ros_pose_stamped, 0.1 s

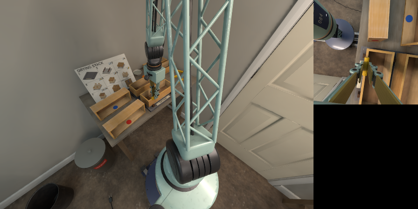R 467 -236 117, 0 0 -100, 100 0 0, 17. Base. Camera 36 157 690, 47 -45 -76, -69 -72 0
pose: {position: {x: 0.4672, y: -0.2362, z: 0.1173}, orientation: {x: 0.709, y: 0.706, z: -0.001, w: 0.000}}
gripper: {position: 0.0169}
base: {forward: 0.0000, left: 0.0000, turn_left: 0.000}

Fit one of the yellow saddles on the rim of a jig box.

pose: {position: {x: 0.4671, y: -0.2362, z: 0.1173}, orientation: {x: 0.708, y: 0.706, z: -0.001, w: 0.000}}
gripper: {position: 0.0112}
